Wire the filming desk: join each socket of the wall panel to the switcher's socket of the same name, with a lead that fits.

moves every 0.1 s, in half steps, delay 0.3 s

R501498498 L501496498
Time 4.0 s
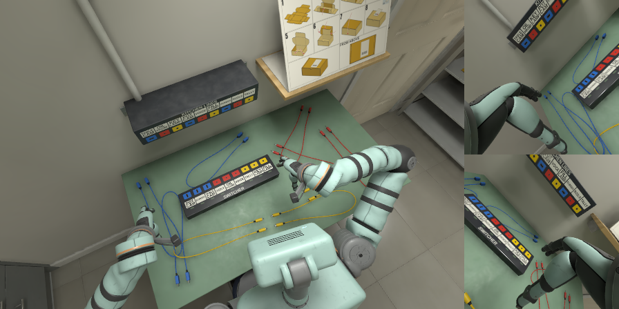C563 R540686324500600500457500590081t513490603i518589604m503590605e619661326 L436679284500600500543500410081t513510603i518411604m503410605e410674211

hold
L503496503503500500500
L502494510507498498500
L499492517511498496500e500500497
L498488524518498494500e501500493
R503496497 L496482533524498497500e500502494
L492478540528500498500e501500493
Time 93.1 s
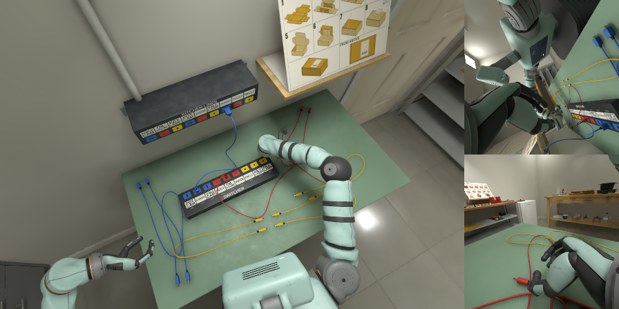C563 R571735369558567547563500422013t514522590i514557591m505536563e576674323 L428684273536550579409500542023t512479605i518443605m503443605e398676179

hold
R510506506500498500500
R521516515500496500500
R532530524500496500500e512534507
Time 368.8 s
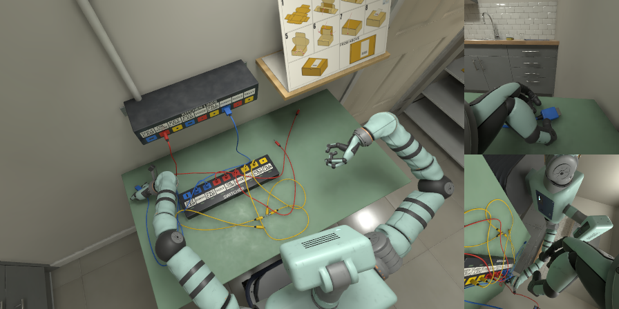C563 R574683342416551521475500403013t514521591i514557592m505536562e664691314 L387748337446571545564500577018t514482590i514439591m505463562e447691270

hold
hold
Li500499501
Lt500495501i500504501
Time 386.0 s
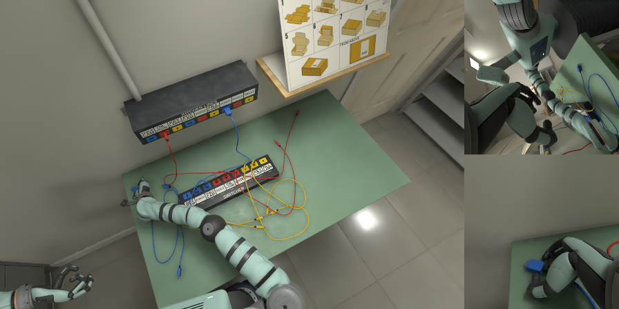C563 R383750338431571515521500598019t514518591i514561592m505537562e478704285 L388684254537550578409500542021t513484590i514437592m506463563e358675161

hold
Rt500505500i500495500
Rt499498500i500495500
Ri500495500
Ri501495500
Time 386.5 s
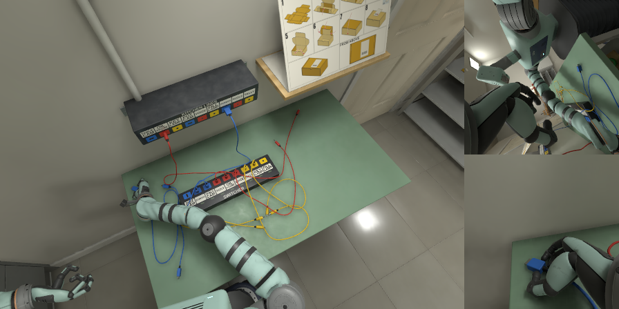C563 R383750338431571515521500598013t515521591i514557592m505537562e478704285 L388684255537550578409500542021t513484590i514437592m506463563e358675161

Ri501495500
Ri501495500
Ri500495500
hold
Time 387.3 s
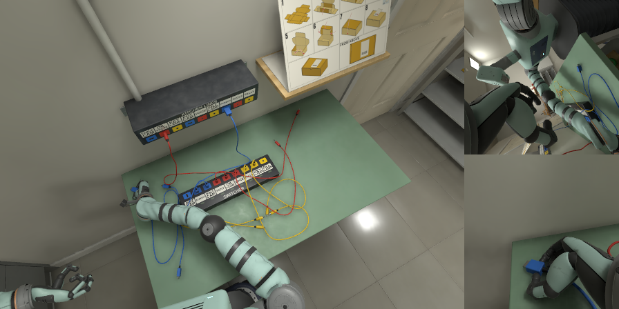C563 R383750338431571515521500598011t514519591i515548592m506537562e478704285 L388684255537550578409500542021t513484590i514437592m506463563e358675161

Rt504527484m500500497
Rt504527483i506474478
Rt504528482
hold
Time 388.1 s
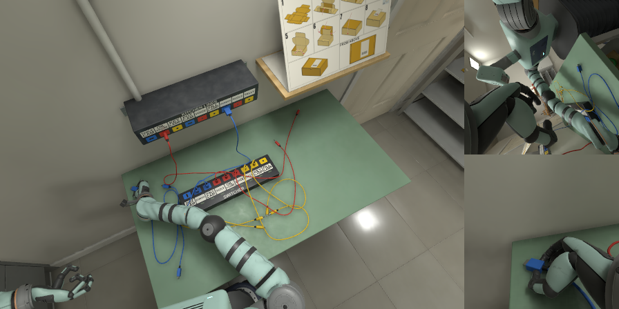C563 R383750338431571515521500598008t515523592i515550594m505538559e478704285 L388684255537550578409500542021t513484590i514437592m506463563e358675161

hold
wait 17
R505490497
R505480497
R505462497
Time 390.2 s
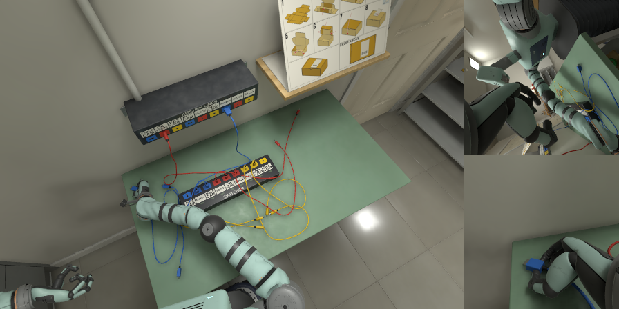C563 R383750338431571515521500598008t515523592i515550594m505538558e478704285 L388684255537550578409500542021t513484590i514437592m506463563e358675161

R508446496503498497500
R515434492506494487500
R523426488509490474500 L506498500
R537428481513484459500 L516502506
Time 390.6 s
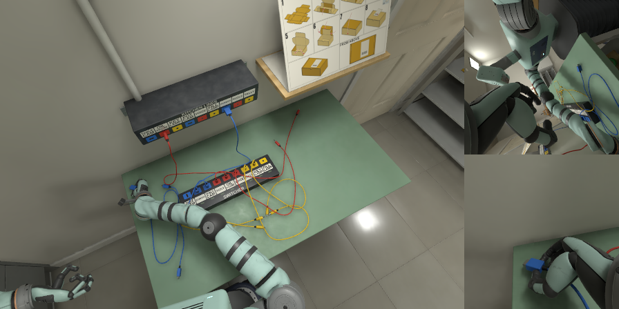C563 R383743338432571515521499598008t515523592i515550594m505538558e479699287 L388684255537550578409500542021t513484590i514437592m506463563e358675161

R549434473515480448500 L531508513
R558442468515478442500 L555520528
R565450466513478438500 L579530540
R571460465510478435500t503528480i507472476m500500497 L592536549
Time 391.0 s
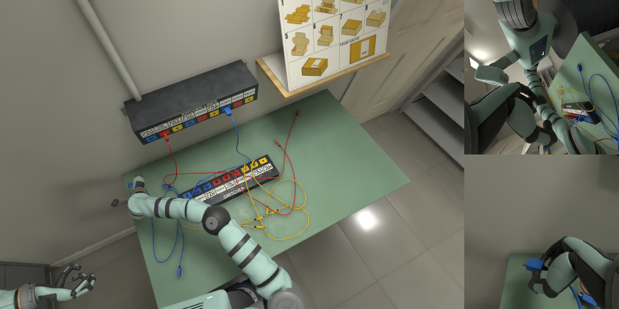C563 R391729335453587517507485599008t515523592i515550594m505538558e483683288 L391685256537550578409500542021t513484590i514437592m506463563e358675162

R575470464506478434500 L600540552
R579478465504478433500 L604542553e501474582
R583486470501478433500 L604542553e507472592
R583492479497480432500 L604542553e512480601
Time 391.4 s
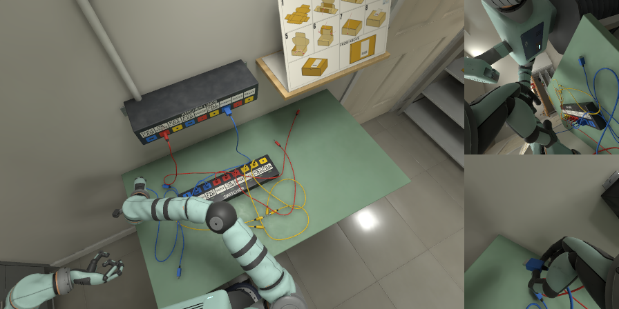C563 R407721327495598520481479596008t515524592i515550594m505539556e488667286 L410694267537550578409500542021t513484590i514437592m506463563e357671174

R585498485494482435500i508471475m500500498 L602542552e518486606
R583510497493486447500 L594540550
R580516507493490458500 L583532544
R569524514496494473500 L564524530
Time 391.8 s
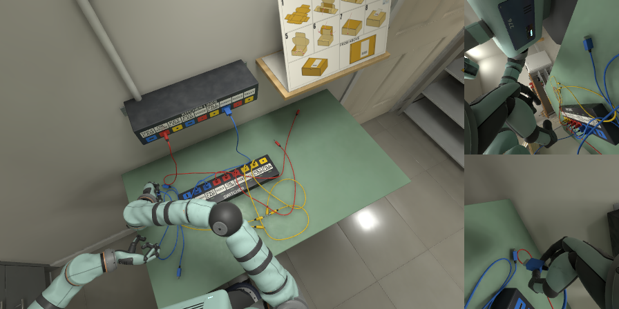C563 R427719323539589523459495591008t515524592i515550594m505539555e492657282 L432704280537551578409500542021t513484590i514437592m506463563e360666195

R557526516497498487500 L541514519
R539522512 L522504508
R520514507498500499500
R509506502
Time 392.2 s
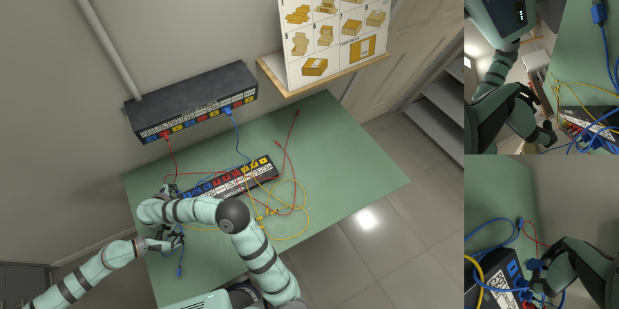C563 R443724326556580523454507588008t515524592i515550594m505539554e497655285 L446710288537551578409500542021t513484590i514437592m506463563e364666211

hold
hold
hold
hold
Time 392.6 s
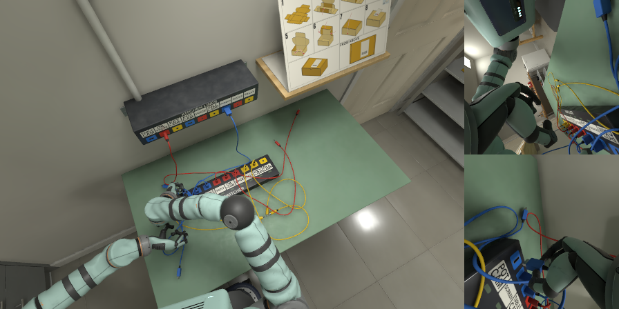C563 R445727327556580522454508588008t515524592i515550594m505539553e499656286 L446710288537550578409500542021t513484590i514437592m506463563e364666212

hold
R500496500 L503496500
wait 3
R503502500500496500500
R503508500500492500500
R504514501500488500500
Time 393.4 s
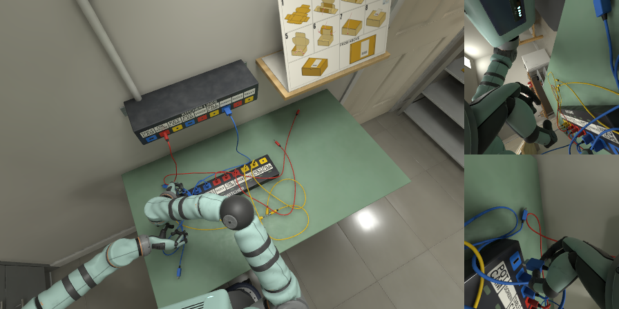C563 R445727327556580522454508588008t515524592i515550594m505539553e498656286 L446710288537550578409500542021t513484590i514437592m506463563e365666212

R504516501502486501500
R504512501502490501500
R506506500
hold
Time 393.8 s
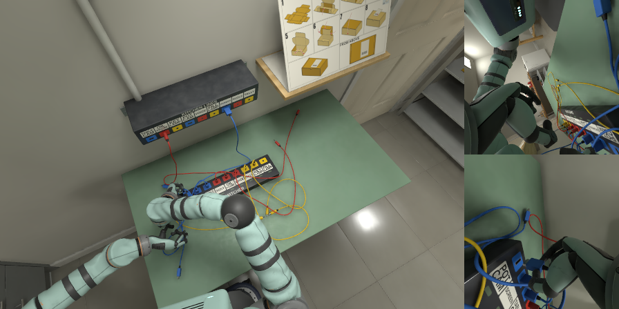C563 R445729328554580526448508585008t515524592i515550594m505539553e500657288 L446710288537550578409500542021t513484590i514437592m506463563e364666212

hold
hold
R503498497498502499500
R503502497500504497500
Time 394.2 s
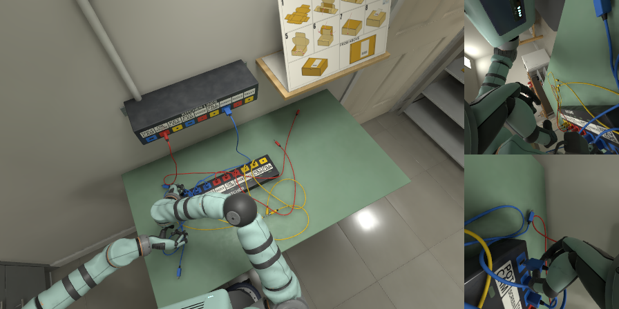C563 R445731328553580529445507583008t515524592i515550594m505539553e501657288 L446710288537550578409500542021t513484590i514437592m506463563e365666212

R503502497
R503500497
R501500498
R501502498
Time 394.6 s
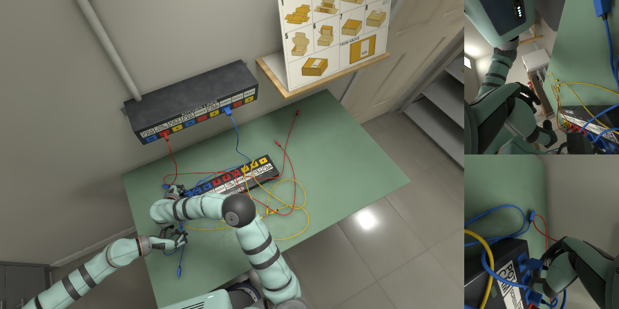C563 R445732328555579527447508584008t515524592i515550594m505539553e499658288 L446710288537550578409500542021t513484590i514437592m506463563e364666212

R501502498
R501504498
R501506498
R503506497
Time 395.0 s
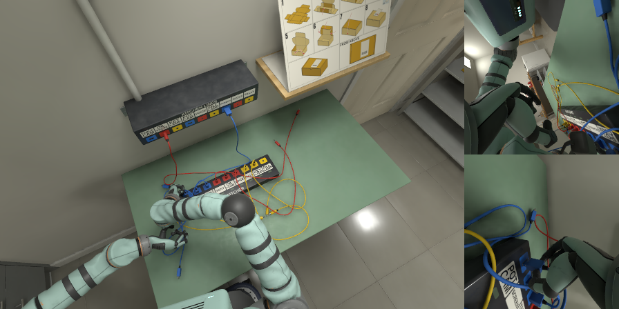C563 R445733328555579527447508584008t515524592i515550594m505539553e499658288 L447710288537550578409500542021t513484590i514437592m506463563e365666212

hold
R503504500
hold
hold
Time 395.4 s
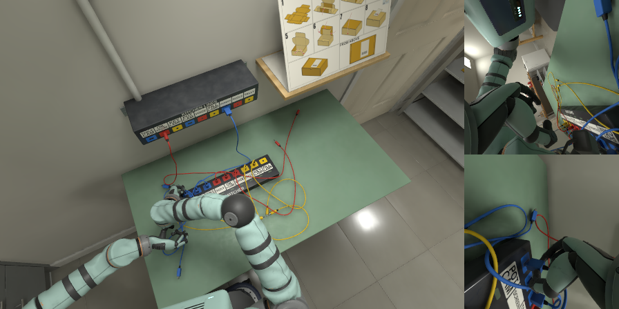C563 R445733328555579528447508584008t515524592i515551594m505539553e499658288 L447710288537550578409500542021t513484590i514437592m506463563e365666212

hold
hold
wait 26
R505506494 L488498493
R508510491 L470498486
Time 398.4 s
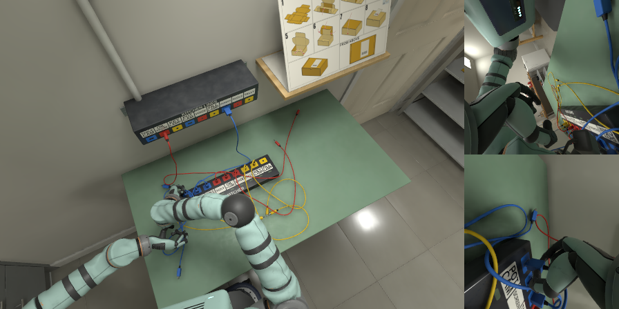C563 R445733328555579528447508584008t514524592i515551594m505539553e499658288 L447710288537550578409500542021t513484590i514437592m506463563e365666212

R508514491498500499500 L448498475
R506518492e500520513 L436498467
R504520493e495522512 L445498472
R505522494 L463498482
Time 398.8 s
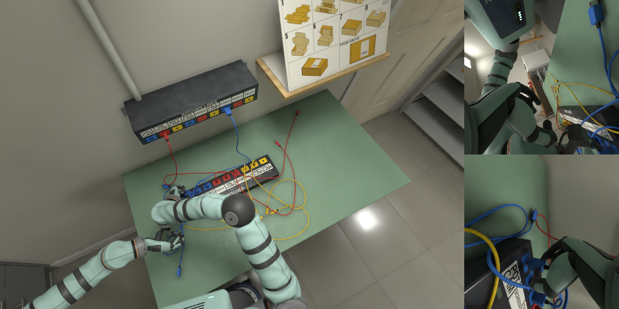C563 R446734327555579528447507584007t514526591i514552595m505539553e499658288 L440710285536550578409500542021t513484590i514437592m506463563e361667205

R507524495 L482498493
R508524496
R508524496
R508528496
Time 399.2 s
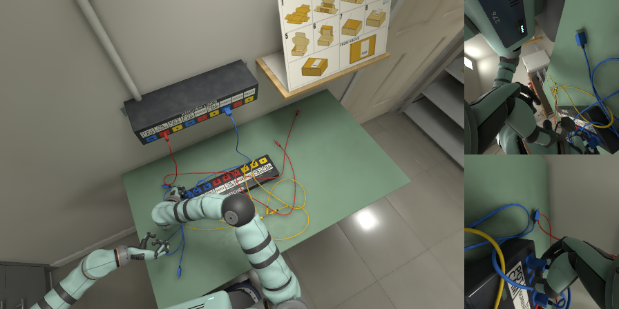C563 R446736327555579528447507584007t513526591i514553595m505539553e499660290 L431710280537550578409500542021t513484590i514437592m506463563e358669197

hold
hold
R507520498
R507514498
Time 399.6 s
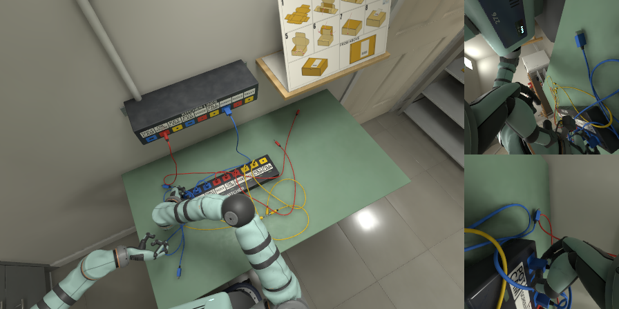C563 R446736327554579528447506585007t512526590i514554595m505540552e499661290 L431710280537550578409500542021t513484590i514437592m506463563e358669197

R505512497 L502496501
hold
hold
hold
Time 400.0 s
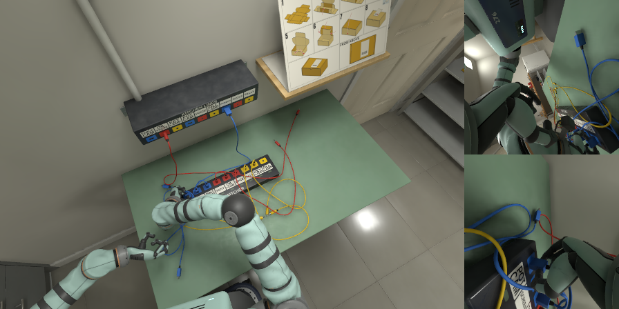C563 R446736327555579528447507584007t513526590i514553595m505539552e499660290 L431710280537550578409500542021t513484590i514437592m506463563e358669197

R503498500500500500500
hold
hold
R501500498
R501496498500500500500
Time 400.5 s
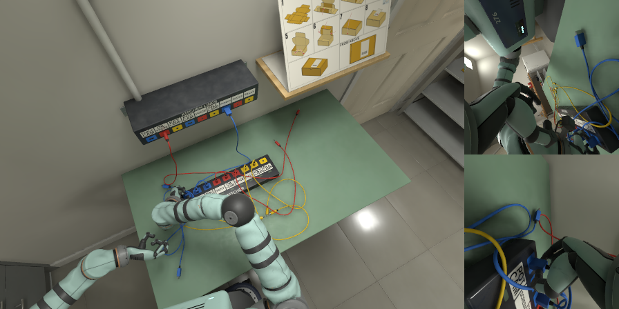C563 R446736327554579528447507585007t513526591i514553595m505539553e499660289 L431710281537550578409500542021t513484590i514437592m506463563e358669197

hold
hold
hold
hold
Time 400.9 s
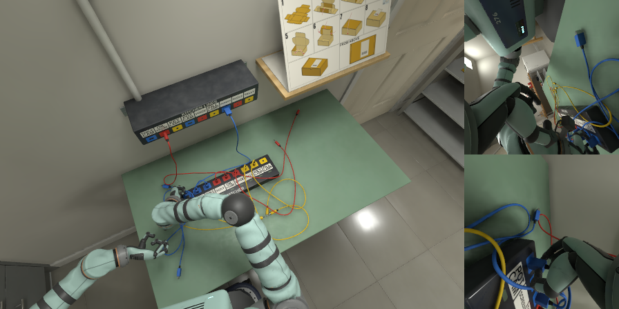C563 R446736327554579528447507585007t514526591i514553595m505539553e499660289 L431710281537550578409500542021t513484590i514437592m506463563e358669196

R501496498500500500500
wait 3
Rt504524485i508470476m500499500
Rt502514492i504482487m500498503
Rt500499499i500500496m500498506
R503498497t499492499i499509497m500498507
Rt499491500i499510497m500500505
Rt499491500i499509498m500500505
Rt500497500i499504499m500501505
Ri500500501m499501505
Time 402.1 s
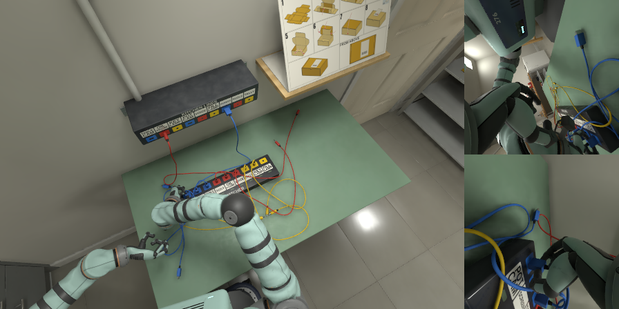C563 R446735327555579528447506584012t514522590i514557592m506535557e499659289 L431710280537550578409500542021t513484590i514437592m506463563e358669196

Ri500498501m499501506
Rm499502506
R504504501t500501500m500502507
R500512497497500500500
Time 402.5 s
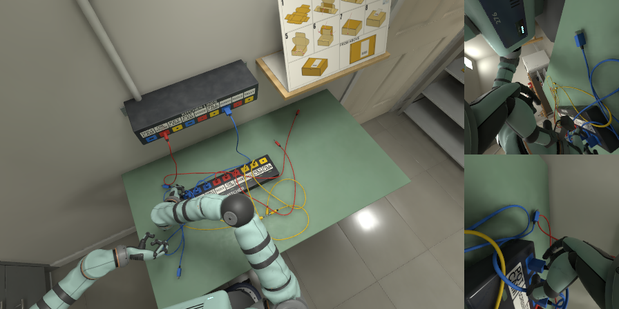C563 R445735326554579528447506584019t513517590i514562591m505535559e499659289 L431710280537550578409500542021t513484590i514437592m506463563e358669197

R491512492496500499500m500503507
R478498489498500499500
R466482482
R455474473m500500499
